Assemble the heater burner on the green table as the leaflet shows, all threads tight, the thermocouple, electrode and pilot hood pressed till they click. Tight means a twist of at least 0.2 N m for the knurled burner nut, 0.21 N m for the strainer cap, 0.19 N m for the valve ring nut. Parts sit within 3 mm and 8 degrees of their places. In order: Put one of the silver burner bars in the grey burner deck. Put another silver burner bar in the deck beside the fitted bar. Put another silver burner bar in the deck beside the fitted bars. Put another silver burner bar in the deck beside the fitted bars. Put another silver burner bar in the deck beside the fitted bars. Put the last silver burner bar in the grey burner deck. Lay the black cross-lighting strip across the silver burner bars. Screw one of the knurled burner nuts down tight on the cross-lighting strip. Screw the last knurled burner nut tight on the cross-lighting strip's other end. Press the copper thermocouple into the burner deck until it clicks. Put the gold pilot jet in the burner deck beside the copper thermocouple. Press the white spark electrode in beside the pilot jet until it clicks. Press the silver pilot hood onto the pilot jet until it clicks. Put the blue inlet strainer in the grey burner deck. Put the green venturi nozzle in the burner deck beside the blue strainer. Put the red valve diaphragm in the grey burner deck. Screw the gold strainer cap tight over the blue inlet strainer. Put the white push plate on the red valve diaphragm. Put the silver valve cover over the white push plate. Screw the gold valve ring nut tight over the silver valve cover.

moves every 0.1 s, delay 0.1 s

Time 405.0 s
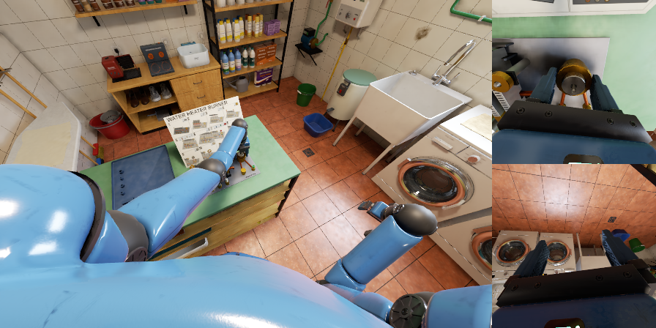C555 R624653297530590531429499571094e563652236 L495693398500600500596500527059e473618323

L500500500500507500500
L500500500501513500500
L500500499500512500500
L500500499500509500500
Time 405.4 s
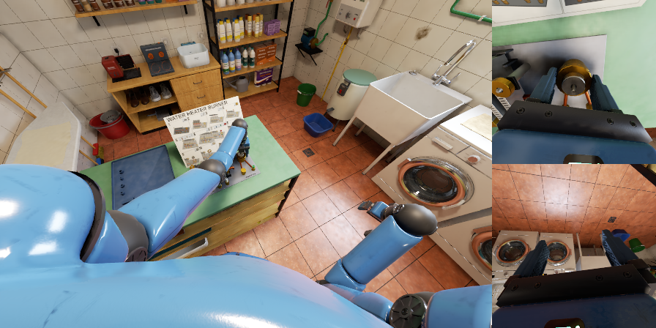C555 R624653297530590531429499571094e563652236 L495693398500600500598500518059e473619323

hold
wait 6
L500500500500501500526
hold
hold
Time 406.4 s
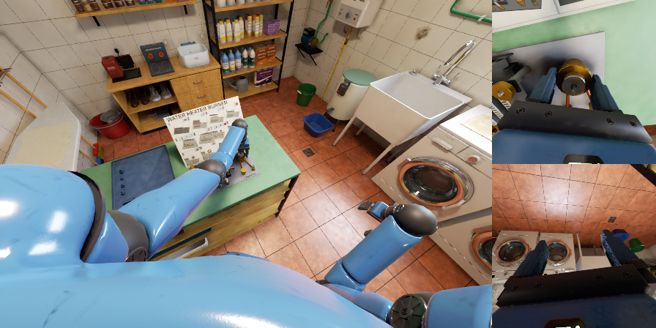C555 R624653297530590531429499571094e563652236 L495694398500600500599500511059e473619323

hold
hold
hold
L499495497
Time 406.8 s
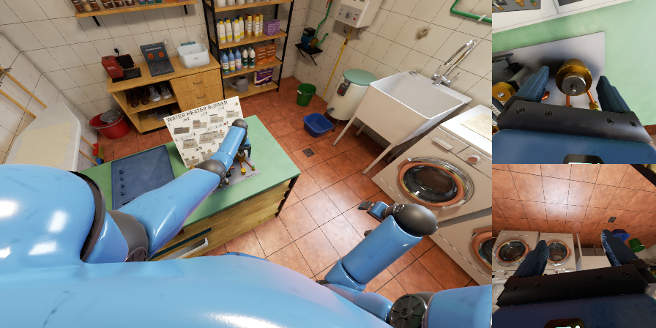C555 R624653297530590531429499571094e563652236 L495694398500600500599500510085e473619323

L497487492
L495478485
L493472476
L491469470
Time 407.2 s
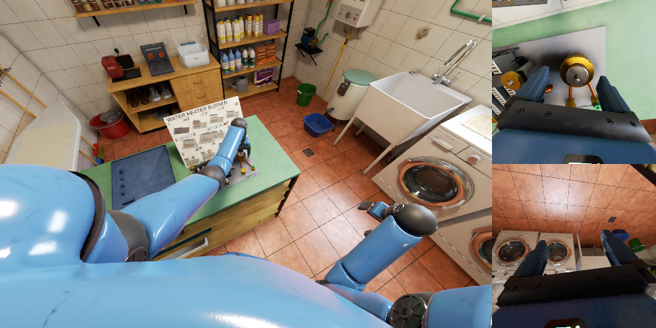C555 R624654297530590531429500571094e563652236 L494688395500600500599500510085e472625318

L490470467
L489475464
L490482465
L493491476
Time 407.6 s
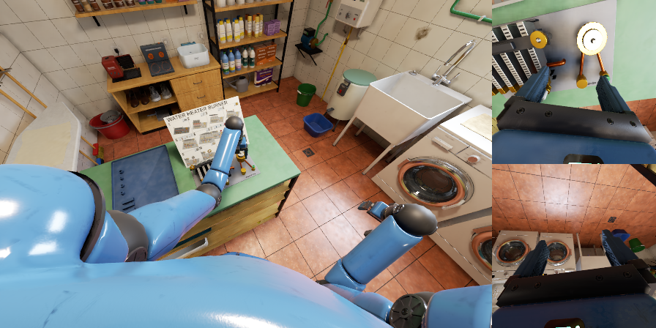C555 R624653297530590531429499571094e563652236 L490675381500600501599500510085e468636306

L497498489
L499501497
hold
hold
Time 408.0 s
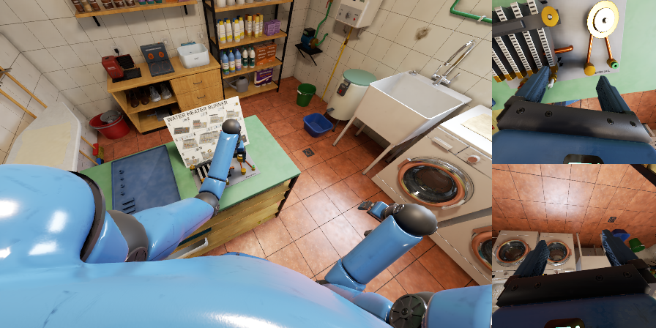C555 R624653297530590531429499571094e563652236 L488673375500600501599500510085e467639301

L500499499
hold
hold
L500500500
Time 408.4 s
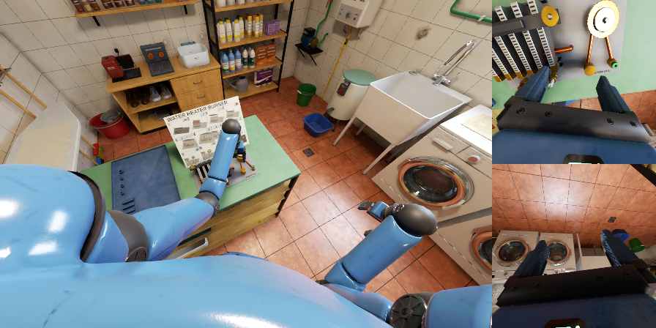C555 R624653297530590531429499571094e563652236 L488673374500600500599500510085e467639301

hold
hold
hold
hold
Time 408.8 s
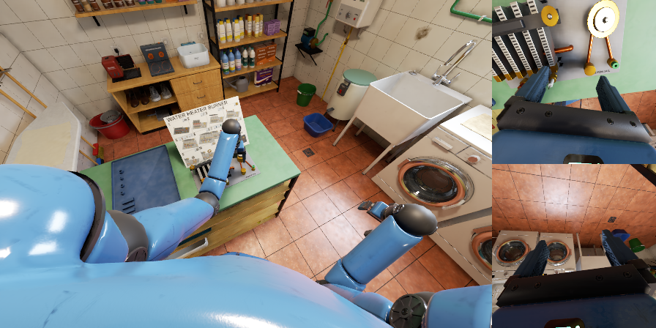C555 R624653297530590531429499571094e563652236 L488673374500600500599500510085e467639301

hold
hold
hold
hold
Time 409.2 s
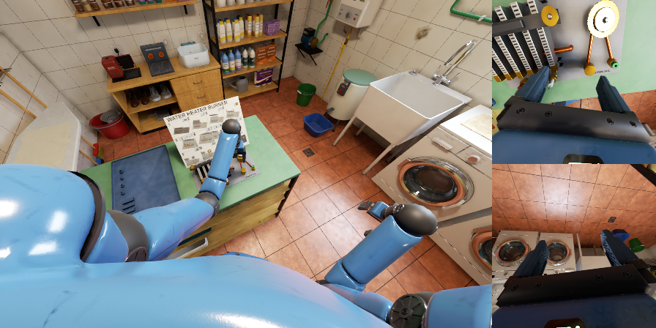C555 R624653297530590531429499571094e563652236 L488673374500600500599500510085e467639301

done
